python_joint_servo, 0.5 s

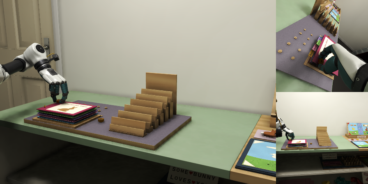R joints 9 7 88 -30 -105 100, 373 -380 77, 0 0 -100, -30 -95 0, 19, tips 10 29 123, 24 62 125, 6 64 125, -10 43 56, -22 42 51. Torso joints 432. Base. Camera -793 -989 400, 95 21 -23, 21 -98 -1
arm.servo_j([0.152, 0.115, 1.528, -0.527, -1.837, 1.745])
arm.gripper.move(0.019)
arm.move_thumb(0.010, 0.029, 0.123)
arm.move_index(0.024, 0.062, 0.125)
arm.move_middle(0.006, 0.064, 0.125)
arm.move_ring(-0.010, 0.043, 0.056)
arm.move_little(-0.022, 0.042, 0.051)
torso.move(0.432)
base.move(0.000, 0.000, 0.000)

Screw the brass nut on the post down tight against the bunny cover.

arm.servo_j([-0.064, 0.181, 1.773, -0.426, -1.480, 1.224])
arm.gripper.move(0.033)
arm.move_thumb(0.015, 0.024, 0.124)
arm.move_index(0.023, 0.070, 0.125)
arm.move_middle(0.006, 0.074, 0.125)
arm.move_ring(-0.010, 0.041, 0.064)
arm.move_little(-0.022, 0.040, 0.056)
